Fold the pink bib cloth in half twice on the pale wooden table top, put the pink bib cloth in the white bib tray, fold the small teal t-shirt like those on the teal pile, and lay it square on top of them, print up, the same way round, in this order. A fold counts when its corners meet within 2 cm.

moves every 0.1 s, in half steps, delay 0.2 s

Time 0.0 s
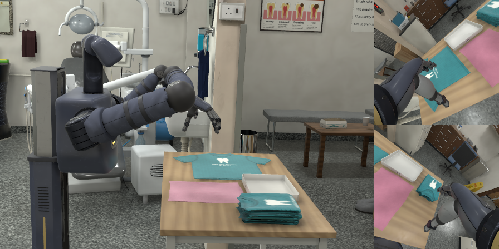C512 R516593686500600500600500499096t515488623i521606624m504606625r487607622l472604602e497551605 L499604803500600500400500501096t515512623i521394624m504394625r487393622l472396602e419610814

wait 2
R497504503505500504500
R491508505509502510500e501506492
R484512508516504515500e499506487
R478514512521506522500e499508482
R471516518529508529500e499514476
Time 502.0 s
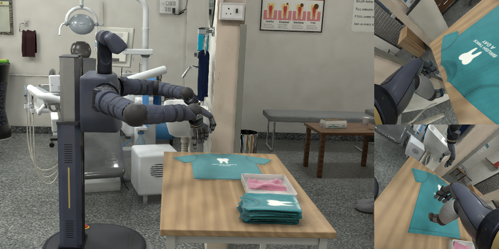C512 R516634792508598516517483597044t515518624i521576625m504576625r488577622l473579609e454586706 L531639886500600500400500494044t515482624i521424625m504424626r488423621l472421609e460593952

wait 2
R500496504503500499500
R504490517508500497500
R508484529516500493500
R510476539523500492500e504502502
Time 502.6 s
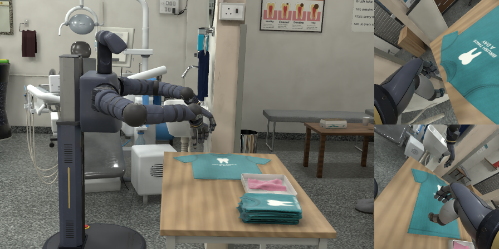C512 R516634794509598519517480597044t515518624i521576625m504576625r488577622l473579609e454586706 L531639886500600500400500494044t515482624i521424625m504424626r488423621l472421609e460593952

R516468545528502490500e509504506
R523460550531506487500e510504506
R528454553536510485500e510504506
R535448553539516484500e513508510
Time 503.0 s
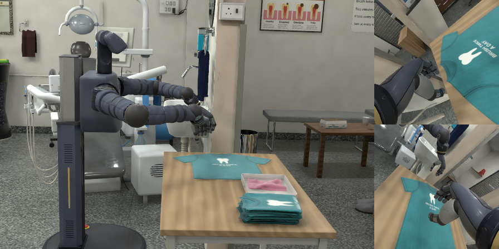C512 R520626804517591537516460590044t515518624i521576625m504576625r488577622l473579609e456587708 L531640886500600500400500494044t515482624i521424625m504424626r488423621l472421609e460593952

R544446546538522485500e513514510
R550448536538528487500e513514510
R558456522533536488500e513512510
R563466509529542492500
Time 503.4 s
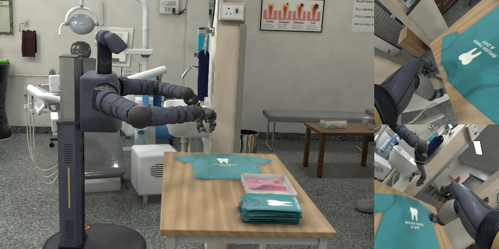C512 R530614815535574557523434571044t515518624i521576625m504576625r488577622l473579609e459589710 L531639886500600500400500494044t515482624i521424625m504424626r488423621l472421609e460593952

R564480496522546498500e514518512
R563500483514550503500e513520512
R557522471504552510500e516518515
R547544463497552518500e516516515
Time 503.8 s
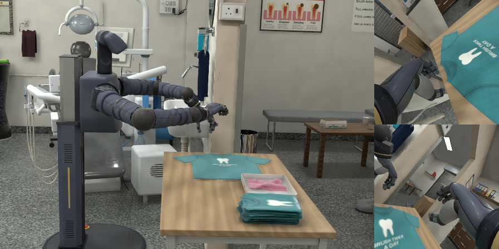C512 R546609814555564553543423548044t515518624i521576625m504576625r488577622l473579609e462592712 L531639886500600500400500494044t515482624i521424625m504424626r488423621l472421609e460593952

R532562459489550526500e514518514
R515574457483544532500e512520513
R497580454482540538500e509516510
R485580453488536545500e506510507
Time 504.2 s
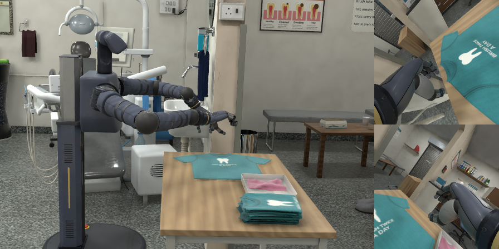C512 R553623804557578527571437532044t515518624i521576625m504576625r488577622l473579609e465596715 L531639886500600500400500494044t515482624i521424625m504424626r488423621l472421609e460593952

R473572455491532548500e506504507
R463564457492528546500e503502503
R456558465491524544500e503504503
R455550473490518539500
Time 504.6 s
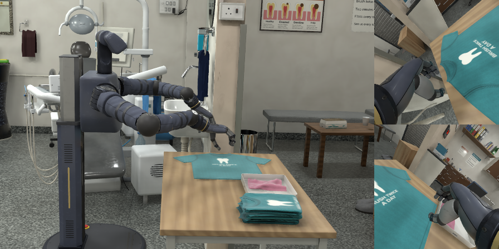C512 R547640793530595509594468515044t515518624i521576625m504576625r488577622l473579609e466597716 L531640886500600500400500494044t515482624i521424625m504424626r488423621l472421609e460593952

R458538481493512534500
R466528484494510526500
R472520489494506519500
R483510495497504514500
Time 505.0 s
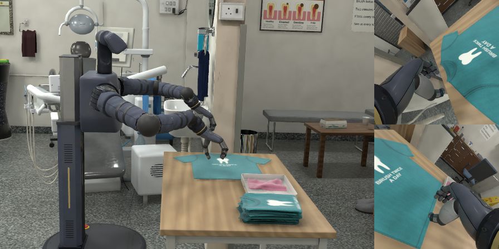C512 R537649788506600502600494505044t515518624i521576625m504576625r488577622l473579609e466598717 L531639886500600500400500494044t515482624i521424625m504424626r488423621l472421609e460593952

R494504498
hold
hold
R500498500 L501522487500502500500
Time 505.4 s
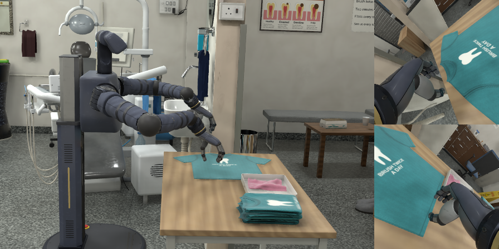C512 R534651787500600500600500503044t515518624i521576625m504576625r488577622l473579609e467598717 L531640886500600500400500494044t515482624i521424625m504424626r488423621l472421609e460593952

L500544474
R500500500 L502552468500504500500
L503546471500504500500
L500528483
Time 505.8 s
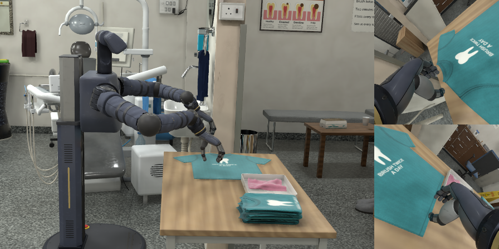C512 R534651787500600500600500503044t515518624i521576625m504576625r488577622l473579609e467598717 L531647881500600500400500496044t515482624i521424625m504424626r488423621l472421609e462597949

hold
hold
hold
R499504497 L500504500
R500510496 L501510498
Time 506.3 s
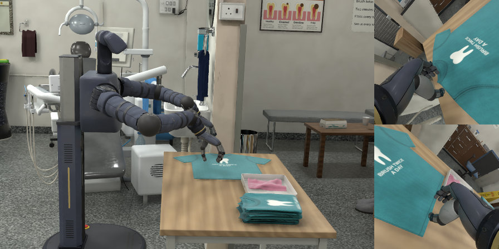C512 R534651787500600500600500503044t515518624i521576625m504576625r488577622l473579609e467598717 L531651879500600500400500496044t515482624i521424625m504424626r488423621l472421609e463599947

R500516496 L499516497
R500522496 L499522497
R500526494501500498500 L499528497501502498500
R500530494 L501530498
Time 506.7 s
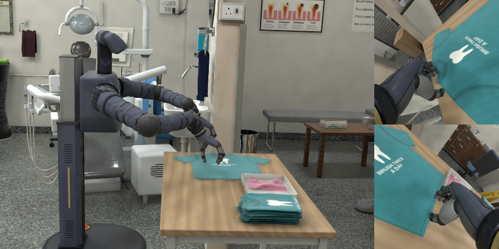C512 R534653786500600500600500503044t515518624i521576625m504576625r488577622l473579609e466599717 L531653879500600500400500496044t515482624i521424625m504424626r488423621l472421609e463601947

R499532493 L500530500499500497500
R500530496499500497500 L500530500e498508499
R499532497 L500532500
R500530500 L501530498
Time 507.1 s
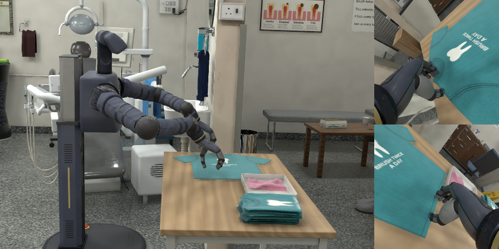C512 R534660785501600500600499503044t515518624i521576625m504576625r488577622l473579609e465602716 L531660878501600500400501497044t515482624i521424625m504424626r488423621l472421609e463604946

R500528500 L498528499
R498524499 L498524499
R500518500 L500518500
R500512500 L500512500
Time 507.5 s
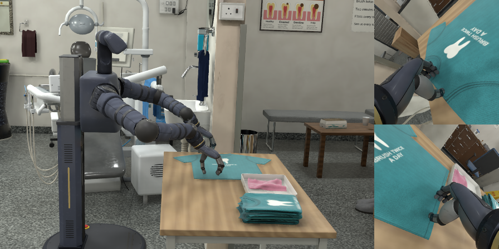C512 R534667785501600500600499503044t515518624i521576625m504576625r488577622l473579609e464605717 L531667878501600500400501497044t515482624i521424625m504424626r488423621l472421609e462606946

R500506500
hold
hold
Rt500500501
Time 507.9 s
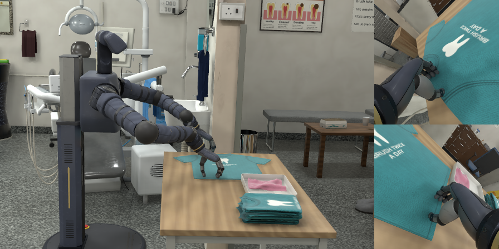C512 R534669785502600500600498503044t515518624i521576625m504576625r488577622l473579609e464605717 L531668878502600500400502497044t515482624i521424625m504424626r488423621l472421609e462607945

Lm500500499
R500502500 L500504500
R500504500501500498500t499499500 L500506500501500498500
R500506500 Lt500500501
R500506500501500498500 Lm500500501
Rt500499500 L499506502
hold
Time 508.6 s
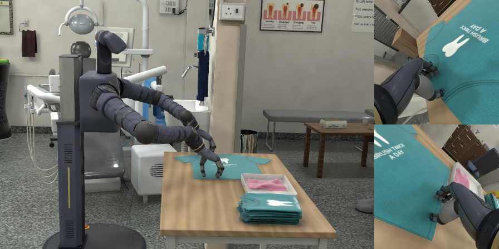C512 R534669785503600500600497503044t515518624i521576625m504576625r488577622l473579609e464606717 L531668878503600500400503497043t515482624i521424625m504424625r488423621l472421609e462607945

hold
Rt500505500i500495500m500496500r500495500l500495500 Lt500495500i500505500m500506500r500505500l500505500
hold
Rm500496500r500495500 Lt500494499r500505500l500505500
Rt501505500i500495500m500496500r500495500l500495500 Lt500494499i500505500m500506499r500505500l500505500
